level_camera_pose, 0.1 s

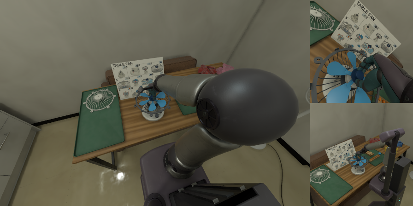R -14 520 463, 0 100 0, -33 0 95, 22, tips 14 26 124, 24 64 125, 6 63 125, -10 41 57, -22 42 51. Base. Camera 707, 0 79 62, 100 0 0
R496630366500600500467500595022t500500500i500500500m500500500r500500500l500500500 B500500500

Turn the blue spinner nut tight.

R496630366500600500487500599007t505522493i499492498m500491497
